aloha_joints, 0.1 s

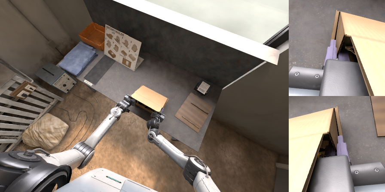R joints 20 5 -85 58 51 -47 56, 477 -37 913, 78 -15 -61, -21 -98 -3, 7. L joints -5 7 -9 74 -5 -15 7, 523 209 912, 78 -14 -61, -16 -99 3, 7. Torso joints 700. Base. Camera 213 19 1807, 34 12 -93, 34 -94 0
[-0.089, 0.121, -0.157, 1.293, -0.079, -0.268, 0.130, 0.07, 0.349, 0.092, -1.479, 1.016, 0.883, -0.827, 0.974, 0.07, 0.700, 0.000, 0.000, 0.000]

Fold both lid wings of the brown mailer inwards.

[-0.088, 0.120, -0.157, 1.290, -0.079, -0.266, 0.129, 0.27, 0.348, 0.091, -1.478, 1.013, 0.882, -0.825, 0.975, 0.27, 0.700, 0.000, 0.000, 0.000]
